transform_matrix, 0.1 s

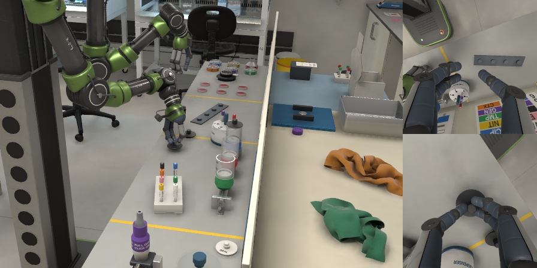R 364 158 857, 0 0 -100, -79 61 0, 7, tips 0 -12 145, 12 11 146, -12 13 146. L 333 413 1063, 0 1 -100, 40 92 1, 29, tips 0 24 146, 12 -23 146, -12 -22 146. Base. Camera 707 -1334 1622, -14 89 -43, 98 18 3
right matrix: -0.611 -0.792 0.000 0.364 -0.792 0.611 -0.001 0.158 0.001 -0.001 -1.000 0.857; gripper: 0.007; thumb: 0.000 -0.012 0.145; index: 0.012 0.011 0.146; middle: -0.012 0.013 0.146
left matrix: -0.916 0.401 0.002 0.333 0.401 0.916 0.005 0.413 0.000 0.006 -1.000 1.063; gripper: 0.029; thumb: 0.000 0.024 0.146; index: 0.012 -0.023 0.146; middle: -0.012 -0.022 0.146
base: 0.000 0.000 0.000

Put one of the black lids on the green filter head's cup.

right matrix: -0.612 -0.791 0.001 0.373 -0.791 0.612 0.000 0.148 0.000 -0.001 -1.000 0.899; gripper: 0.000; thumb: 0.000 -0.001 0.140; index: 0.012 0.002 0.143; middle: -0.012 0.004 0.143
left matrix: -0.916 0.401 0.002 0.333 0.401 0.916 0.006 0.413 0.000 0.006 -1.000 1.063; gripper: 0.030; index: 0.012 -0.024 0.146; middle: -0.012 -0.023 0.146
